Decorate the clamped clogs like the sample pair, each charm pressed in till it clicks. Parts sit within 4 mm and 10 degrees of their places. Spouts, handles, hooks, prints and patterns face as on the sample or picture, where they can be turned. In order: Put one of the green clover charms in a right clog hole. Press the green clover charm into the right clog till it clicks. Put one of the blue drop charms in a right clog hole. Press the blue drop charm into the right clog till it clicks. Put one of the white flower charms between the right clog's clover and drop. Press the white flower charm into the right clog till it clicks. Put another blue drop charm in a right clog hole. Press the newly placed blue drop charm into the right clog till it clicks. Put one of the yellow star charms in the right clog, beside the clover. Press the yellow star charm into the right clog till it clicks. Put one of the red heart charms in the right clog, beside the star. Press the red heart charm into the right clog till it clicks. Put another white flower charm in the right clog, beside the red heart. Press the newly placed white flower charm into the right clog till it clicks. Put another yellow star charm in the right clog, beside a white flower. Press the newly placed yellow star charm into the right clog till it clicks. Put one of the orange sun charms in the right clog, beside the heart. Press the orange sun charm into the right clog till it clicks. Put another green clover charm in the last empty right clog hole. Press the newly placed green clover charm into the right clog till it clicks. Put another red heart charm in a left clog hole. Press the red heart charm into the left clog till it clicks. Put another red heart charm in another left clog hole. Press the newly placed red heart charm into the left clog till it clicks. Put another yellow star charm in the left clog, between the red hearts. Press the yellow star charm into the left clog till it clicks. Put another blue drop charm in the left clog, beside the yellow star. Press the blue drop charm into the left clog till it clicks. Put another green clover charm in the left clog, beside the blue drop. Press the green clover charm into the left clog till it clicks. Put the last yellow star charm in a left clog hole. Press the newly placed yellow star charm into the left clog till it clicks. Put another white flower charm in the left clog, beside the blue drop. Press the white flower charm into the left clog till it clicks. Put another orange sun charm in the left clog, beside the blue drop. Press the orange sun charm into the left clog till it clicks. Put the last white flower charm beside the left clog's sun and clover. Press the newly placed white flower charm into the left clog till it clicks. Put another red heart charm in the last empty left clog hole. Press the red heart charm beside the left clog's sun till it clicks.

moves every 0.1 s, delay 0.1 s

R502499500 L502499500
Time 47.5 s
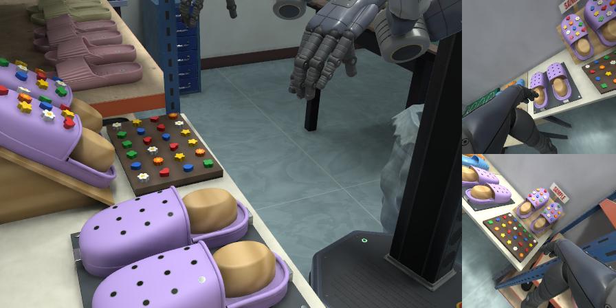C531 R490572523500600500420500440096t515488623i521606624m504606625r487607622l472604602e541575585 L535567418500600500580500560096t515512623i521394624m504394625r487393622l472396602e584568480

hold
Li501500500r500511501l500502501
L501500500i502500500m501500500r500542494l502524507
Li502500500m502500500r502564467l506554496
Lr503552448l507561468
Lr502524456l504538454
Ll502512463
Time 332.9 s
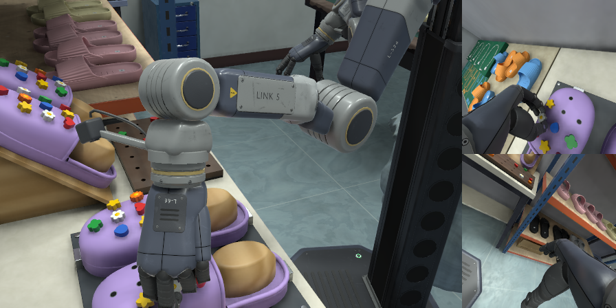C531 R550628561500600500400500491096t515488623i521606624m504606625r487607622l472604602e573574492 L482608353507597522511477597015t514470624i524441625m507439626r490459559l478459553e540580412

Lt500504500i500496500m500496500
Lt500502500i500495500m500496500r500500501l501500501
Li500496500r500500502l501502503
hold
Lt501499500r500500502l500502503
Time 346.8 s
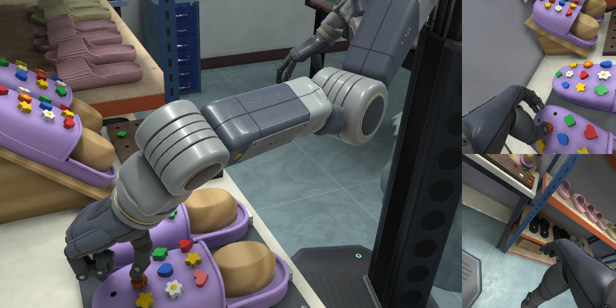C531 R550629561499600500400499491096t515488623i521606624m504606625r487607622l472604602e573574492 L465608359507600507596495474027t516473623i524431625m506431625r490460566l478460559e538570398

L498486503t498504502i500503500m500502500
L498476509500500502500t501501500
L501474521499500503500t502491498i499506499m500505499r500500498l501500499
L504484539t502488498i499506499m500505499r500500497l501500497
L504493552499500501500t500498500i500501500m501500500r500500501l500501501
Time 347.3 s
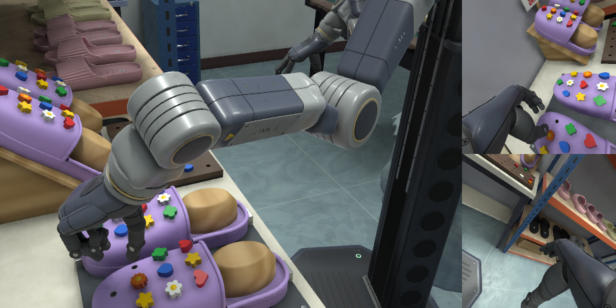C531 R549628560500600500400500491096t515488623i521606624m504606625r487607622l472604602e573575492 L464601363507599508596495474026t515474624i524434625m506433625r490460566l479460559e537572400

L503499556t500504501i500497501m500498501r500500502
L502501556499501501500m500497501l500500502
L503502556
L504502556t500501500
L504501556500500501500
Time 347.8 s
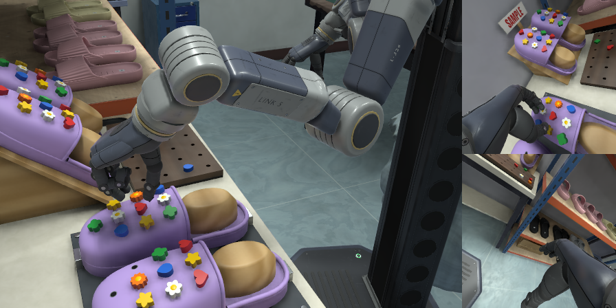C531 R549628561500600500400500491096t515488623i521606624m504606625r487607622l472604602e573574492 L465600393505600505596497473025t515473624i523434626m506433625r490460566l479461560e544584415

L503502556
L503504555499501501500
L504504555
L504504556
L503504555499500501500
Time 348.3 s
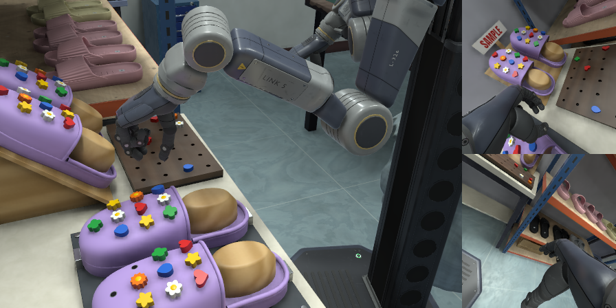C531 R549628561500600500400500491096t515488623i521606624m504606625r487607622l472604602e573574492 L467602423504600504596498472025t515473624i523433626m506433625r490460566l479461559e553590427

L503505555
L503506555500501501500
L504506555500501501500
L504507555
L504508555499500501500
